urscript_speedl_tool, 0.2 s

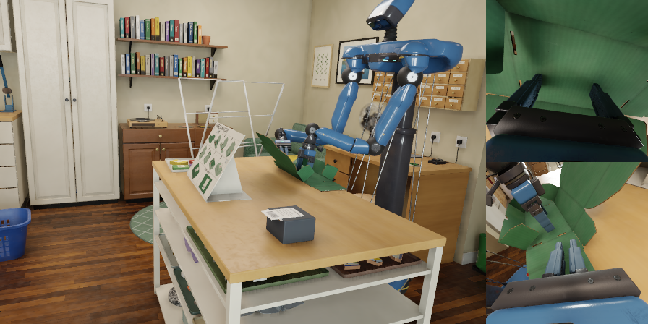R 257 416 2049, 4 41 -91, -100 3 -3, 14. L 336 462 1872, -15 99 -6, 34 0 -94, 94. Base. Camera 1309, 1 22 98, 100 -5 0

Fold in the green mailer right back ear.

speedl(in_tool([0.008, 0.235, 0.051, 0.12, -0.21, 0.45]), a=5) # right
rq_move(217) # right
speedl(in_tool([0.000, 0.000, 0.000, 0.00, 0.00, 0.00]), a=5) # left
rq_move(0) # left
set_base([0.000, 0.000, 0.00])
